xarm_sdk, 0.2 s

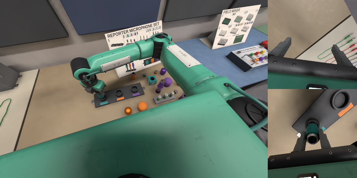R 419 103 89, 1 -1 -100, -57 -82 1, 33. L 448 460 298, -1 0 -100, -60 80 1, 110. Base. Camera 119 -17 567, 48 -15 -86, -30 -95 0
right.set_servo_cartesian([419.5, 103.0, 89.2, 179.7, -0.7, -35.0])
right.set_gripper_position(256)
left.set_servo_cartesian([447.8, 459.8, 298.2, 179.5, -0.5, -142.8])
left.set_gripper_position(850)
base.move(0.0, 0.0, 0.0)

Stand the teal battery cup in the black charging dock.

right.set_servo_cartesian([418.6, 103.7, 75.9, 179.7, -0.7, -35.1])
right.set_gripper_position(187)
left.set_servo_cartesian([447.7, 459.9, 298.2, 179.5, -0.4, -142.8])
base.move(0.0, -0.1, 0.0)
